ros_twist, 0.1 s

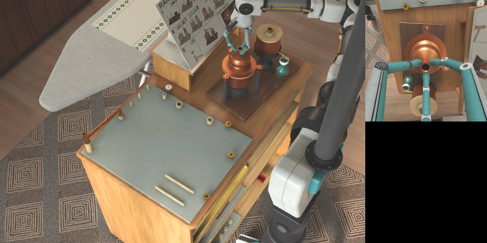R 480 -472 255, 1 -1 -100, 82 -57 1, 17, tips 0 -16 199, 13 7 199, -12 7 199. Base. Camera -146 678 1615, 37 -45 -81, -81 -58 -4

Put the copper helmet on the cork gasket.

twist: {linear: {x: -0.002, y: 0.001, z: -0.013}, angular: {x: 0.00, y: 0.00, z: 0.00}}
gripper: {position: 0.003}
thumb: {thumb_x: 0.000, thumb_y: -0.182, thumb_z: 0.071}
index: {index_x: 0.213, index_y: 0.153, index_z: 0.110}
middle: {middle_x: -0.224, middle_y: 0.137, middle_z: 0.108}
cmd_vel: {linear: {x: 0.000, y: 0.000}, angular: {z: 0.00}}
